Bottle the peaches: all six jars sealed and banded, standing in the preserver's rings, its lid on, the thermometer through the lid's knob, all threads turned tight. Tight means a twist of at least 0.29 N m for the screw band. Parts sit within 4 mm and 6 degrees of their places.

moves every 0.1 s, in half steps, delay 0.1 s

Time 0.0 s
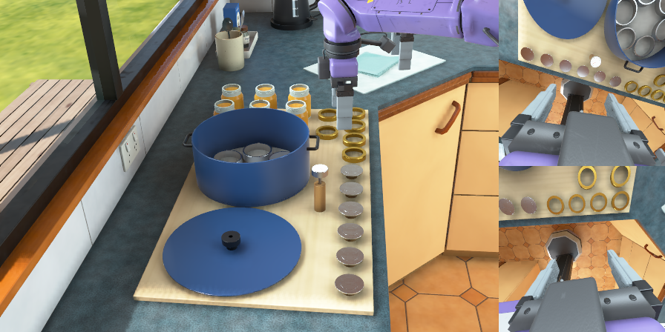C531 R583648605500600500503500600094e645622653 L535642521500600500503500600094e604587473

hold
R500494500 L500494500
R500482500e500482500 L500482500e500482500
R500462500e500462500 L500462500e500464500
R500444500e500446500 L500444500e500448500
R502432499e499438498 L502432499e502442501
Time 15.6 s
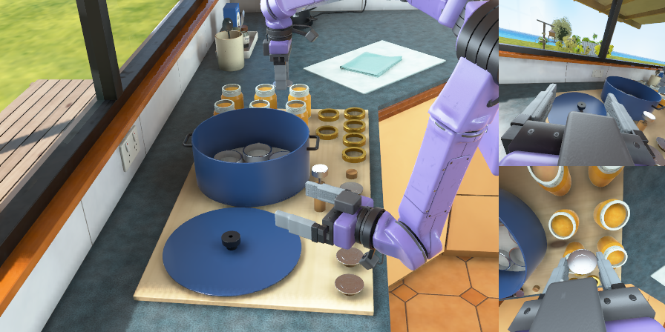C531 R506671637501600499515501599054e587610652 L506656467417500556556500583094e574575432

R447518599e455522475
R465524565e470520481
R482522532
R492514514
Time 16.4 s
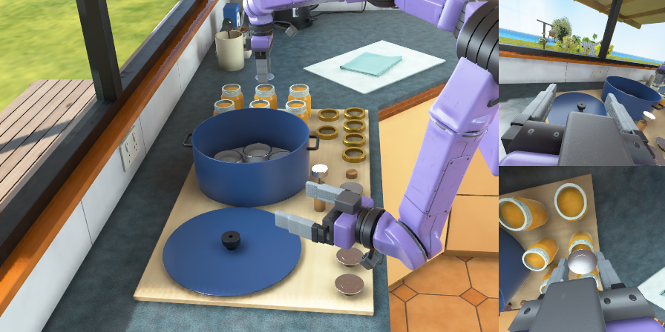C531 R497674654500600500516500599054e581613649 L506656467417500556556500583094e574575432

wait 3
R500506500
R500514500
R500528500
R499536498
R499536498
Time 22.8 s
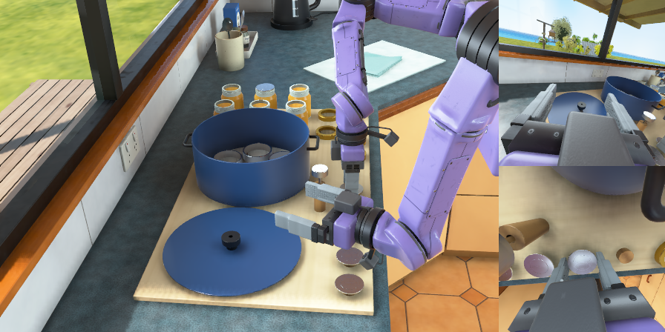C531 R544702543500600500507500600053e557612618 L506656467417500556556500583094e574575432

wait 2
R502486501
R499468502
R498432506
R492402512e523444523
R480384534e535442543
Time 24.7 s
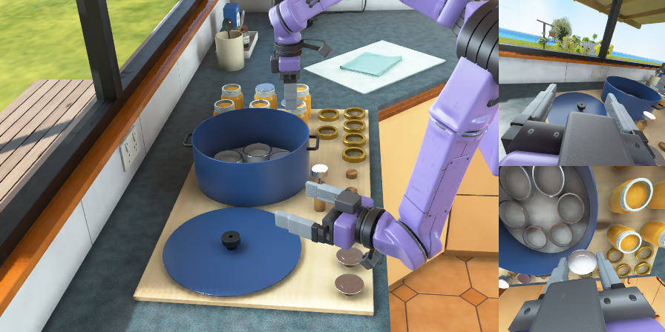C531 R510667599501600499507501600053e579604645 L506656467417500556556500583094e574575432

R414500642
R419516633
R429534617
R449546583
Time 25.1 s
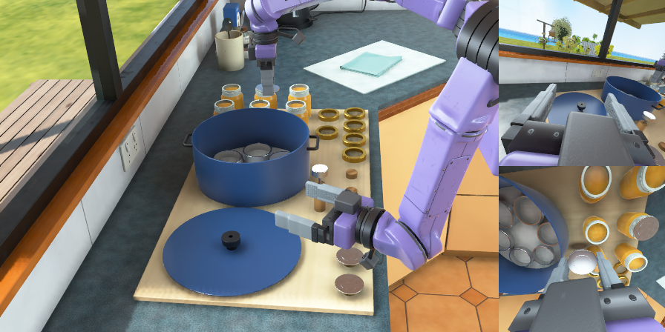C531 R498668618501600499507501600053e578607645 L506656467417500556556500583094e574575432

R469546549
R485532523
R495518509
hold
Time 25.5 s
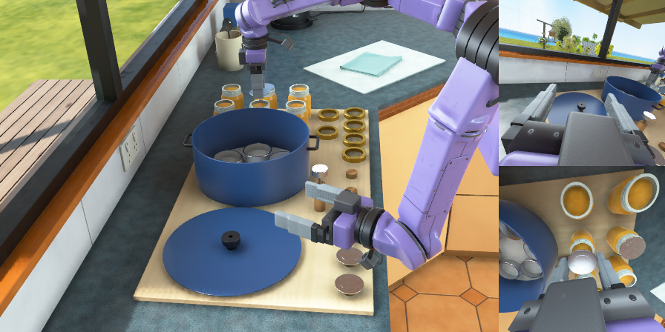C531 R493674626500600500507500600053e575611643 L506656467417500556556500583094e574575432

hold
hold
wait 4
R500506500
R500514500
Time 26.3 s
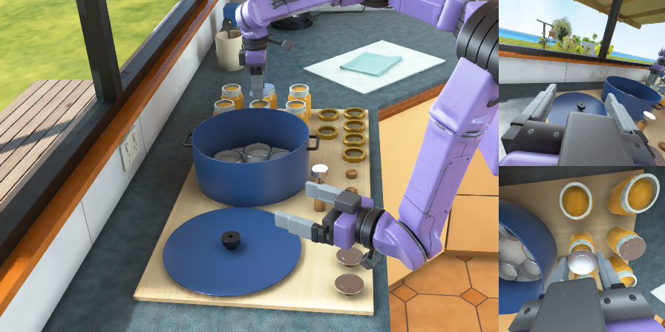C531 R493674626500600500507500600053e575611643 L506656467417500556556500583094e574575432

R500528500
R499536498e499522502
R499536498e499522502
R498530499e498516499
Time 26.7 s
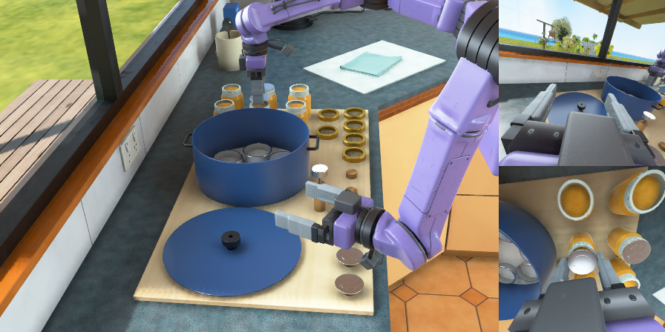C531 R493680626501600500507500600053e574613643 L506656467417500556556500583094e574574432

Re500508500
R500510500500500500514
hold
hold
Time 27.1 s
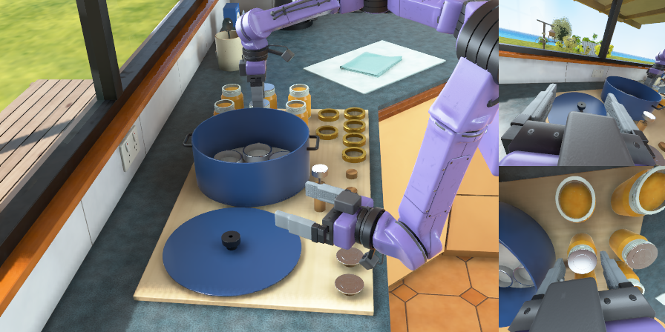C531 R493682626500600500507500600067e574614643 L506656467417500556556500583094e574575432

hold
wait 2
R502484501
R502466499
R508436486500502500500
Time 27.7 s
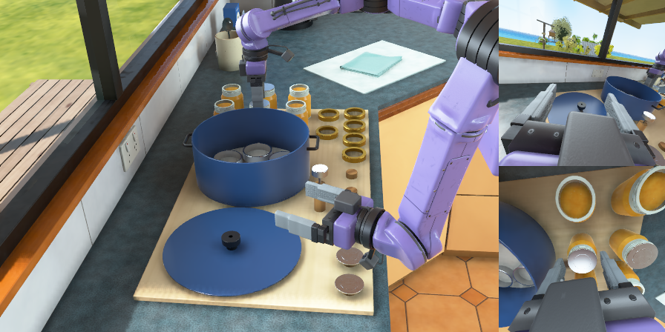C531 R493680626500600500507500600067e574614643 L506656467417500556556500583094e574575432

R516416465500504500500
R533414428500506500500
R552432392500508500500e515460504
R566460365500508500500e512468501
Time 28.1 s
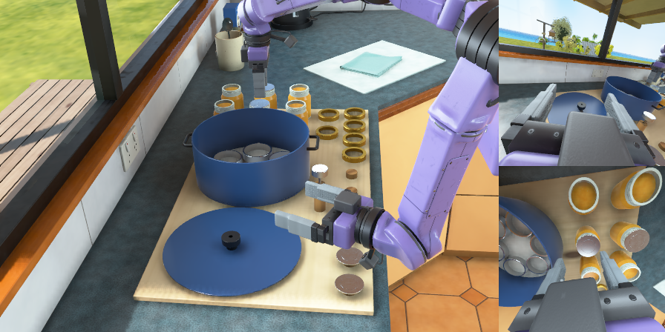C531 R497668617500600500510500600067e576607644 L506656467417500556556500583094e574575432

R571480352500510500500e504474495
R572494348500510500500e492474483
R573500346499510498500e482474474
R573502344499510498500e475472464
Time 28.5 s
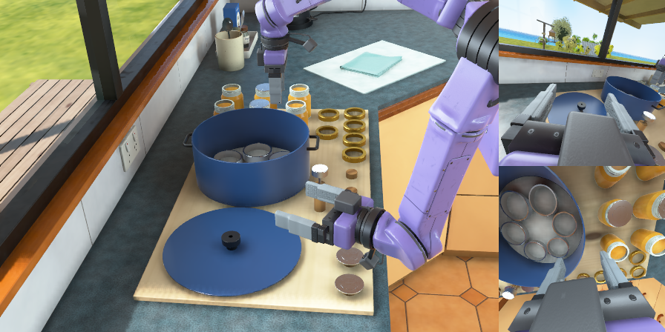C531 R508665594499600501515499599067e576603642 L506656467417500556556500583094e574575432

R574504342498510499500e469472456
R574506342498510499500e464470444
R573508344498508499500e458470434
R573514344498508499500e455472423
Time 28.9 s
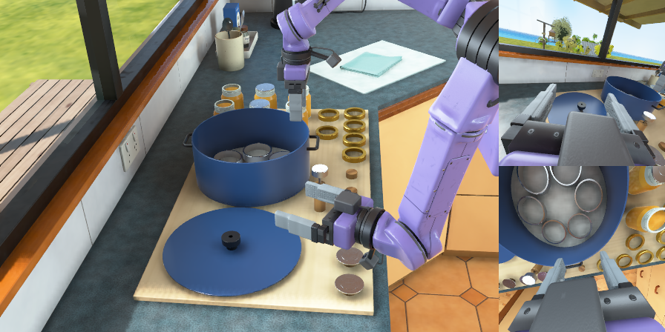C531 R519666569500600501520500598067e571598634 L506656467417500556556500583094e574575432

R573520346498510499500e452476412
R573530346498510499500e453482403
R572542350498510499500e452490393
R568560355498510499500e453504389
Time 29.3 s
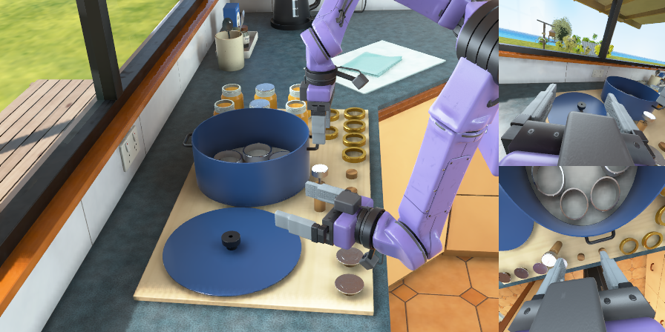C531 R529669548500600501525499597067e565595623 L506656467417500556556500583094e574575432

R563576366498510499500e455518387
R552596390498508499500e460536401
R541608416498508499500e465548417
R525598449e474548438
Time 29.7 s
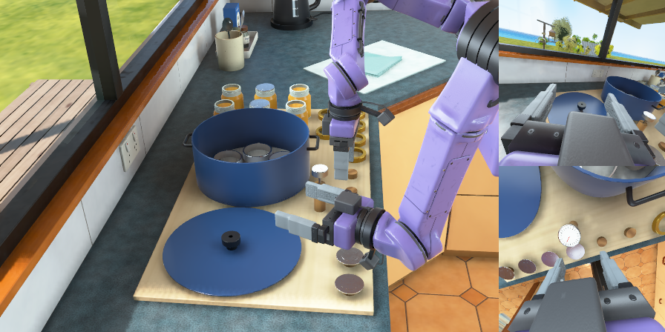C531 R540683526500600501530499595067e557598602 L506656466417500556556500583094e574575432

R512576472498504501500e483538464
R505546489e491524487
R501522496
hold
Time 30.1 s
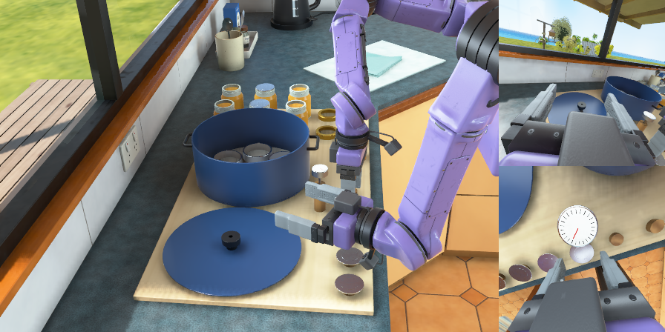C531 R541693523500600500532500595067e555602598 L506656467417500556556500583094e574575432

hold
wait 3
R499506502
R499516502
R500532500
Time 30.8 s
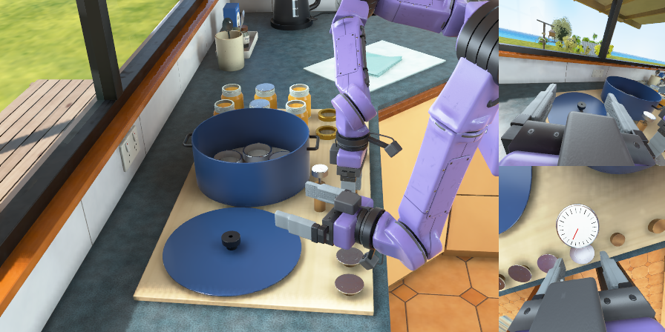C531 R541693523500600500532500595067e554603598 L506656467417500556556500583094e574575432

R498542499
R498542499
R500534500
R500520500500500500500
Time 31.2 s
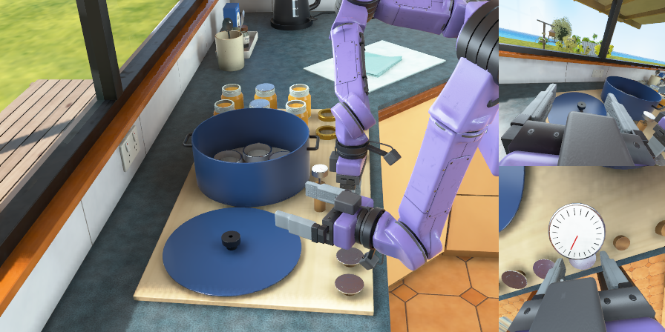C531 R541700523500600500532500595067e553606596 L506656467417500556556500583094e574575432

hold
hold
hold
R500500500500500500475
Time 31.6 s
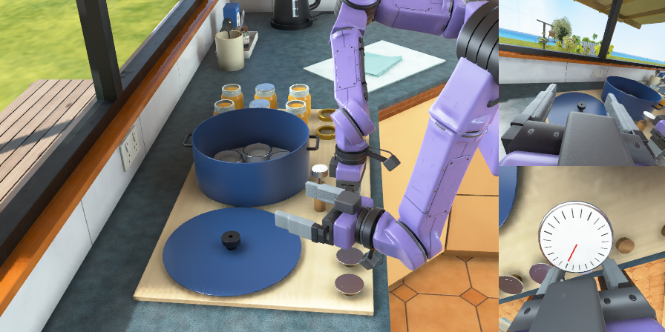C531 R541702523500600500532500595067e553607596 L506656467417500556556500583094e574575432

hold
hold
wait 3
R500486500e501498504
R499468502e503490511
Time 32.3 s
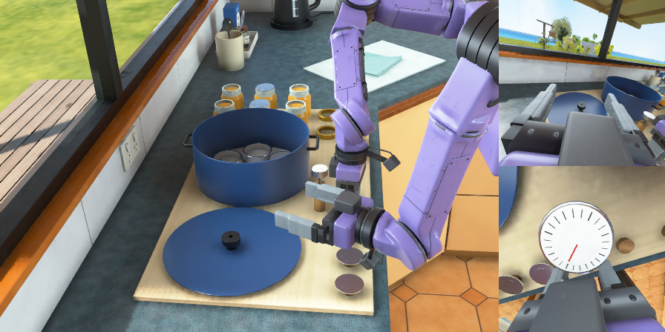C531 R541701523500600500532500595053e553607596 L506656467417500556556500583094e574575432

R499434510e510468524
R498406522e518448538
R492394556e528438568
R487398590e538444594
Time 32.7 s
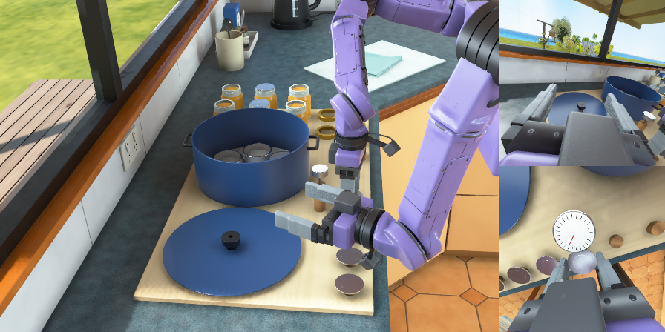C531 R541689525500600500532500595053e556601601 L506656467417500556556500583094e574575432

R481416624e547458619
R478436643e556474630
R477456656e566490635
R477470660e573504631
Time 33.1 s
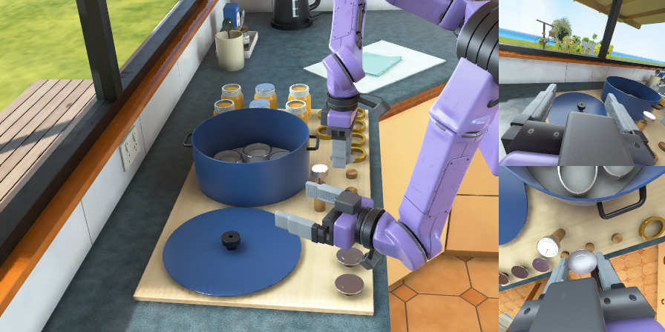C531 R538678543500600499532501595053e561595616 L506656467417500556556500583094e574575432

R479480662e579514624
R479486662e584522615
R478490664e588528606
R476492664e588536594
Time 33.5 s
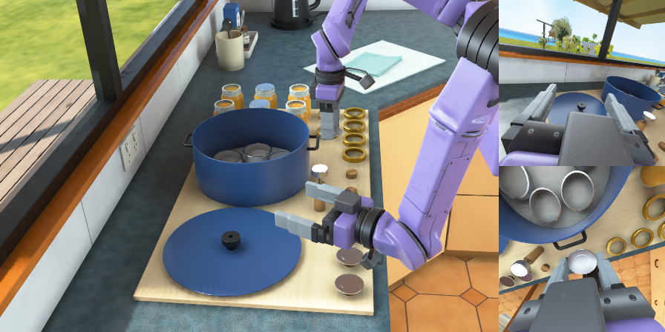C531 R534674571500600499532501595053e577598641 L506656467417500556556500583094e574575432

R476494664e589536581
R476494664e586538570
R476494666e583538559
R476492666e576538549
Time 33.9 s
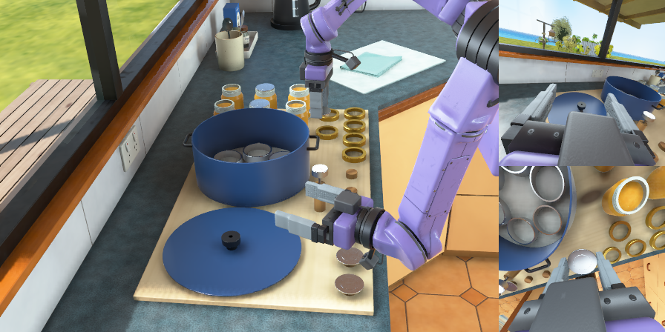C531 R530673594500600499532501595053e588603651 L506656467417500556556500583094e574575432

R476494666e566536538
R476494664e562534532
R476494666
R476494664
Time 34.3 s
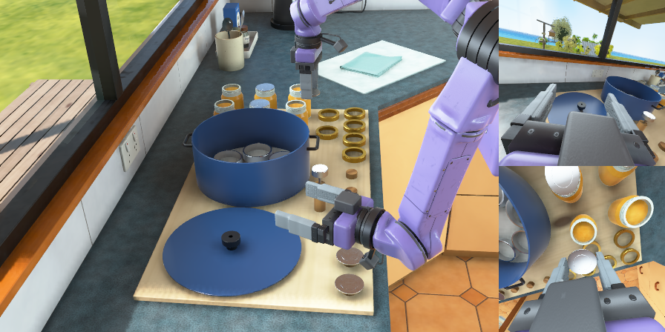C531 R526672623500600499532501595053e601610659 L506656467417500556556500583094e574575432

R478498656
R481506640
R486516606
R490524570
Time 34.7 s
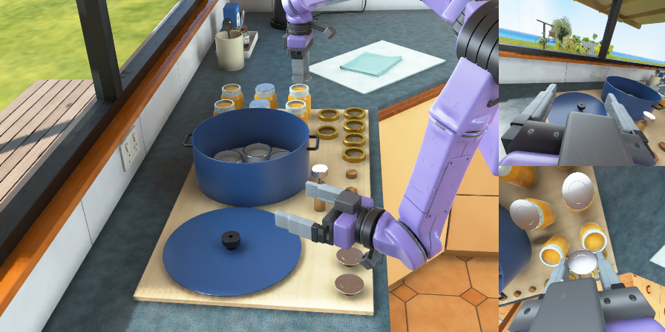C531 R523672643500600499532501595053e605611660 L506656467417500556556500583094e574575432

R496520536
hold
hold
hold
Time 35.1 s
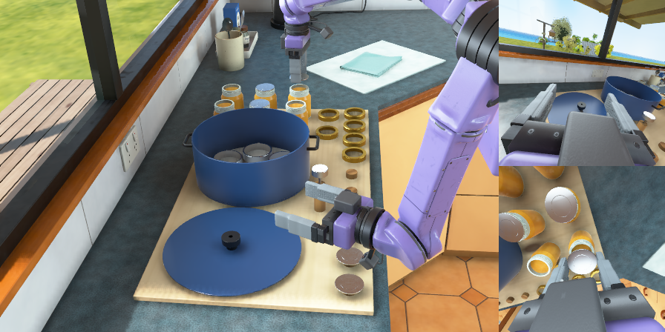C531 R522674650500600500532500595053e605612661 L506656467417500556556500583094e574575432

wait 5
R501506498
R499514498
R499528498
R498536499
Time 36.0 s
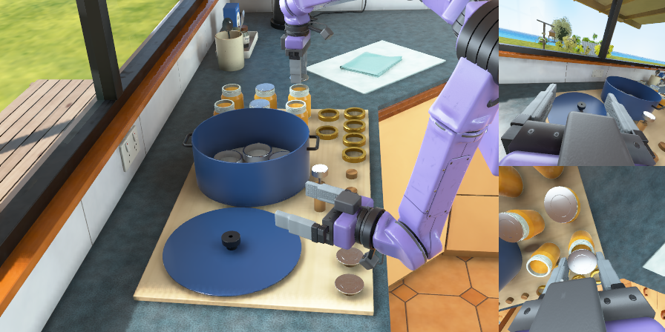C531 R522676650500600500532500595053e605613660 L506656467417500556556500583094e574575432

R498536499
R500530500
hold
R500508500500500500515
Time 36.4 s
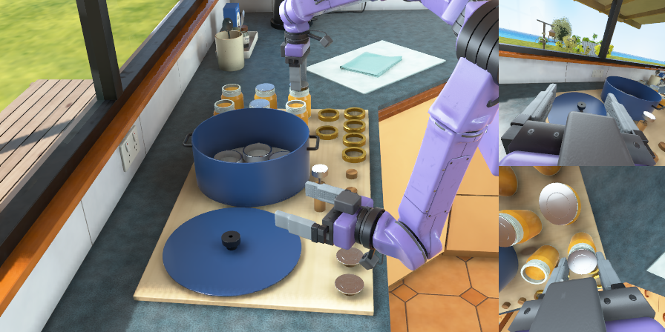C531 R522681649500600500532500595053e604614660 L506656467417500556556500583094e574575432

hold
hold
hold
hold
hold
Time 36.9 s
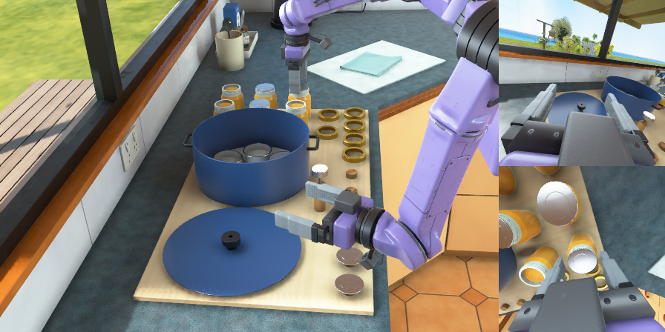C531 R522682649500600500532500595068e604613660 L506656467417500556556500583094e574575432

R500484500
R501464496
R502434484e504494501
R505414462500498500500
R508418419
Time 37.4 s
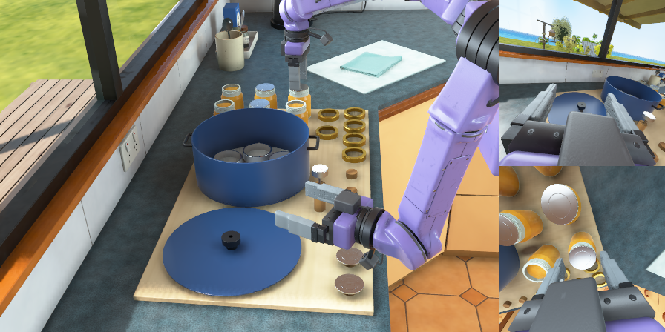C531 R522677649500600500532500595068e604613660 L506656467417500556556500583094e574575432

R514438379500496500500
R516468349500494500500
R518490335
R520506329500494500500e451472476
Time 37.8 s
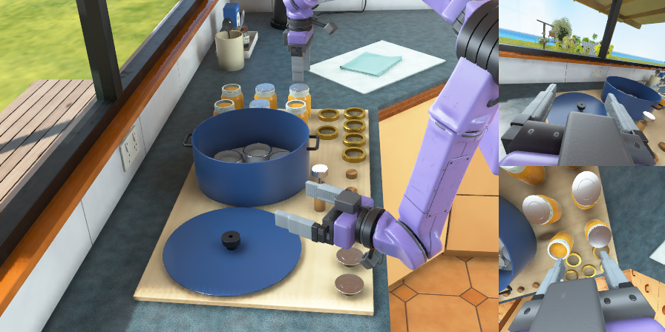C531 R523666633500600500530500595068e603609660 L506656467417500556556500583094e574575432

R520512329
R522516329498494499500
R520516327498494499500e419464448
R520518327498494499500e412464436
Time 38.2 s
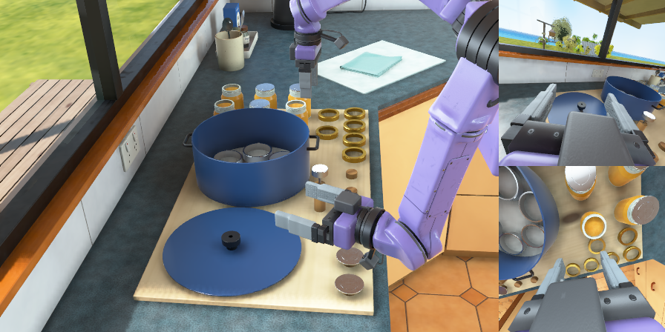C531 R527668603500600501527499596068e591602653 L506656467417500556556500583094e574575432

R520518327498494499500e409466424
R520518327498494499500e408468414
R520516327e408470399
R520516327498494499500e411476389
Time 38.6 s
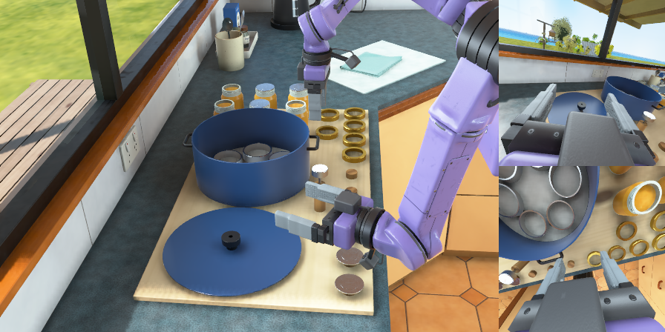C531 R529670580500600501525499597068e580598644 L506656467417500556556500583094e574575432

R520516327e416482378
R520518327498494499500e423488370
R519518324e431494364
R518522326498494501500e439504356
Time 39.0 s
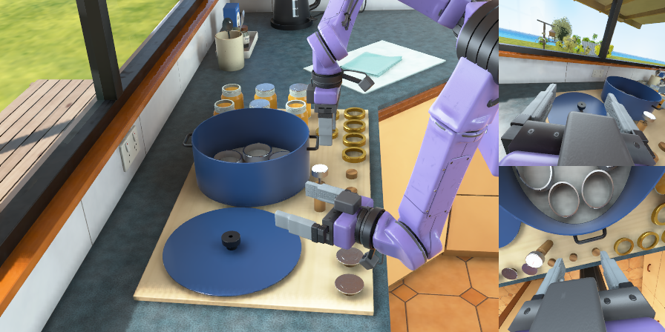C531 R533673549501600502522498598068e563594619 L506656467417500556556500583094e574575432

R518526326498494501500e450514353
R519538331498494501500e460526347
R520550335496494501500e470538350
R516570355e479550363
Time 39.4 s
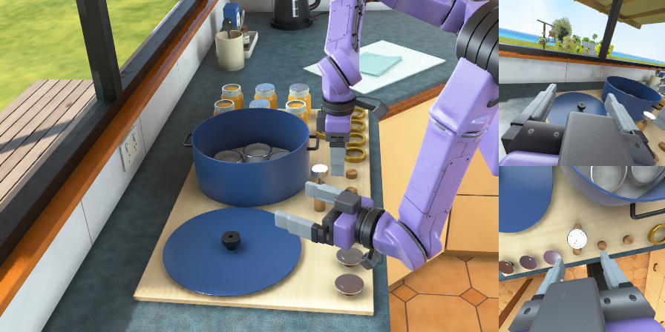C531 R536677522500600502519498598068e556597595 L506656467417500556556500583094e574575432

R514582379496496501500e485562384
R509580417498496501500
R505566454
R502542480
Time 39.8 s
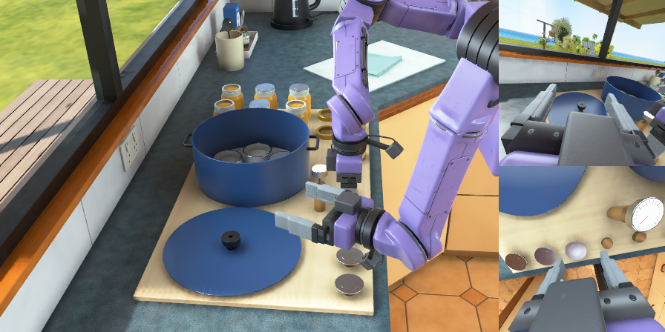C531 R538689504501600501516499599068e554605579 L506656466417500556556500583094e574575432

R500522494
hold
hold
hold
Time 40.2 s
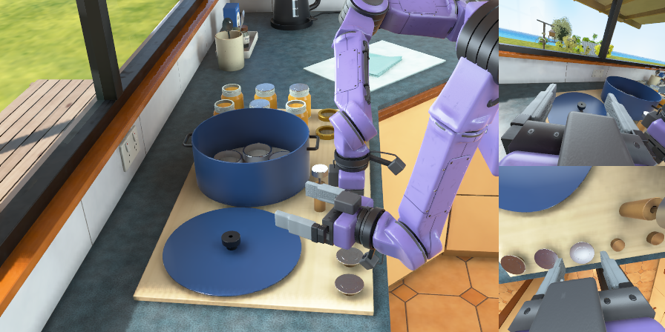C531 R538693502500600500516500599068e554607578 L506656467417500556556500583094e574575432

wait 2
R499508502
R499516502
R499532502
R500542500e495530495
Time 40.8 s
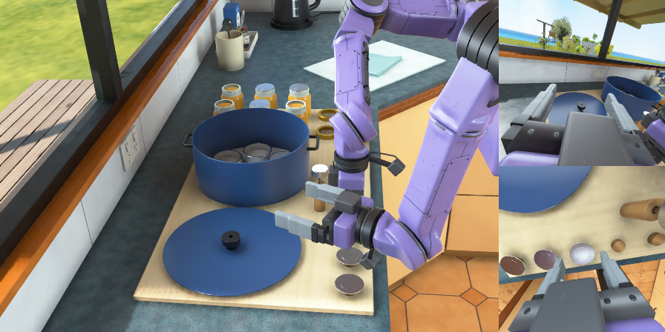C531 R538695502500600500516500599068e554608578 L506656467417500556556500583094e574575432

R500542500e495530495
R500534500
hold
R500510500
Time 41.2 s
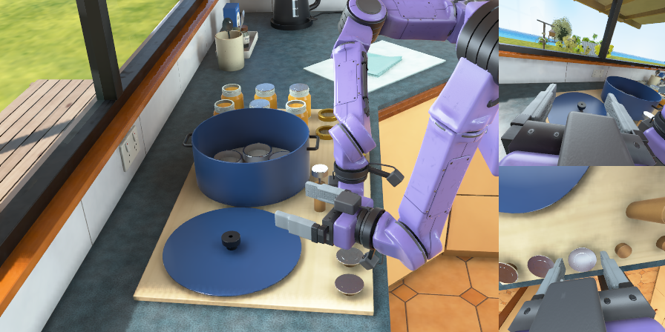C531 R538701502500600500516500599068e554612577 L506656467417500556556500583094e574575432

hold
hold
hold
R500498500500500500474
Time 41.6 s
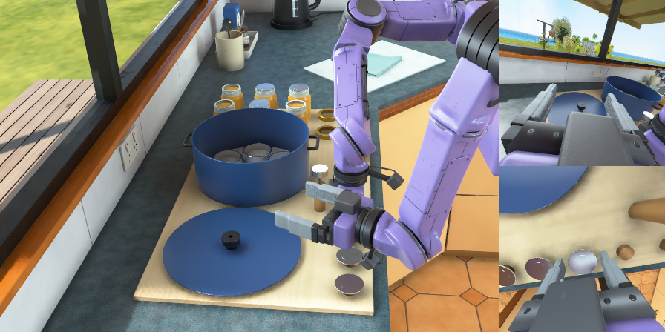C531 R538702502500600500516500599068e554612577 L506656467417500556556500583094e574575432

hold
hold
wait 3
R499486502
R499470502
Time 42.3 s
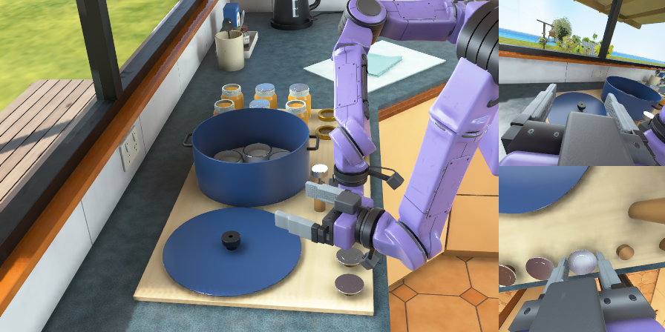C531 R538701502500600500516500599054e554612577 L506656467417500556556500583094e574575432

R498436506
R498408514e506448529
R495388540e507438556
R490386570
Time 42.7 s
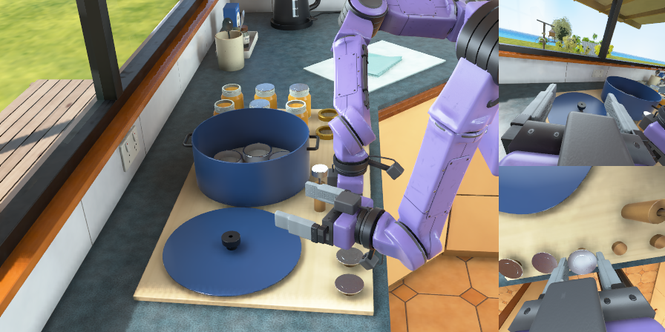C531 R537691503500600500516500599054e554604581 L506656467417500556556500583094e574575432

R483400605501500498500
R478416629e521448624
R477436645e526464634
R477452654e533480638
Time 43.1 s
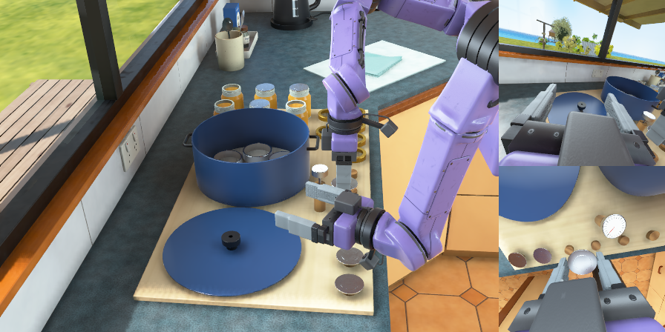C531 R535676519500600499516501599054e557595600 L506656467417500556556500583094e574575432

R476464657e542486637
R473474661e549498635
R473480661e555506628
R472486663e561514621
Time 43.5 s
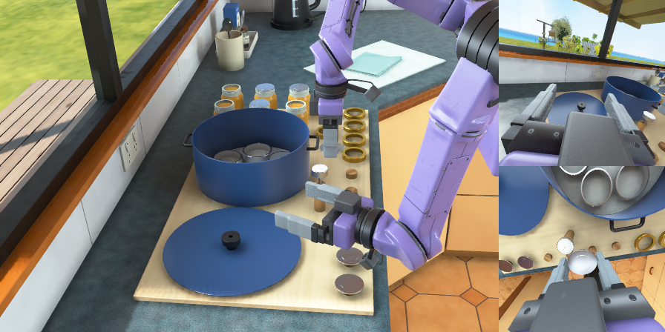C531 R531669544500600499516501599054e564594621 L506656467417500556556500583094e574575432

R474490663e567520615
R474492663e572524606
R474494663e573528596
R474494663e573532585
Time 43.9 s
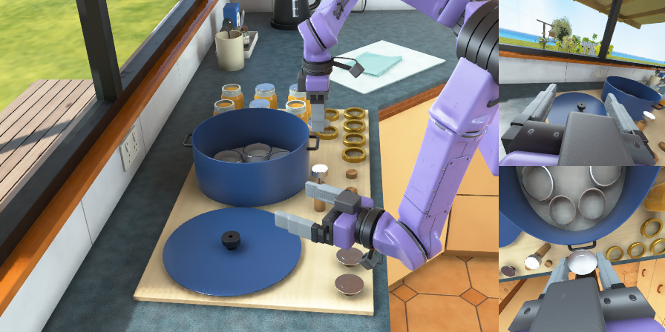C531 R526667569500600499515501599054e575598639 L506656467417500556556500583094e574575432

R472494663
R474494663
R472498665
R475504661e558534546
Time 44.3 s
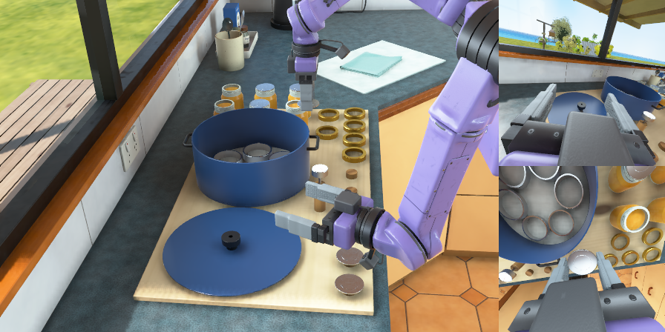C531 R522666595500600499515501599054e587602650 L506656467417500556556500583094e574575432

R476520651e549540539
R479536631
R486546594
R492546556
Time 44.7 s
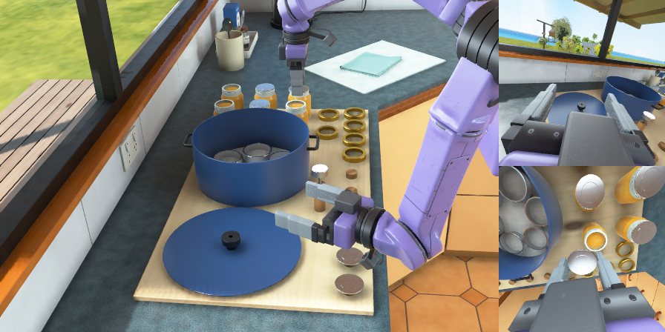C531 R518669618500600499516501599054e593608655 L506656467417500556556500583094e574575432

R497532524
hold
R499506502
hold
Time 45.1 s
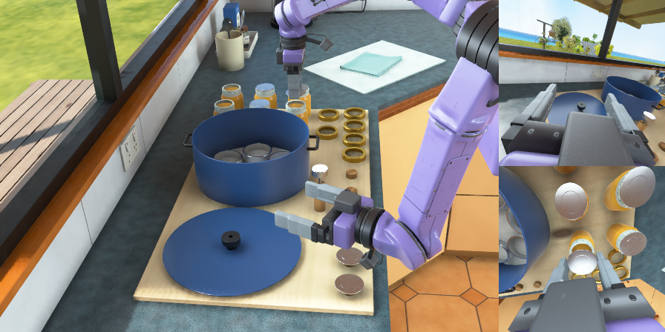C531 R518674622500600500516500599054e594610656 L506656467417500556556500583094e574575432

hold
hold
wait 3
R500506500
R500514500
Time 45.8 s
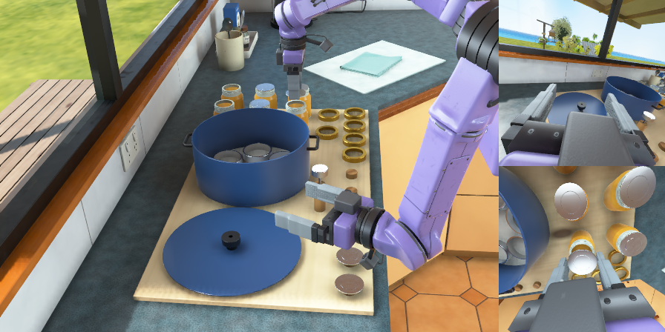C531 R518674622500600500516500599054e594610656 L506656467417500556556500583094e574575432

R500528500
R500538500
R500538500
R500530500
